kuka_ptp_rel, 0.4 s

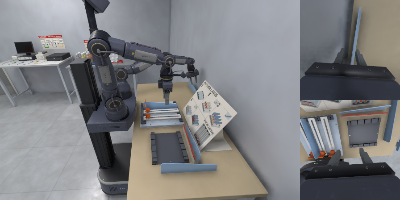R joints -21 4 -18 105 -20 73 9, 380 -260 1092, 0 0 -100, 0 -100 0, 60. L joints 6 69 -21 28 4 63 78, 743 340 922, 30 0 -96, -95 -3 -30, 35. Torso joints 537. Base. Camera 281 -960 1500, 1 86 -50, 100 -3 -4

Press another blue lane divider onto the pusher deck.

L: PTP_REL {A1 0.73, A2 1.63, A3 0.19, A4 -0.01, A5 0.14, A6 -1.73, A7 -0.23}
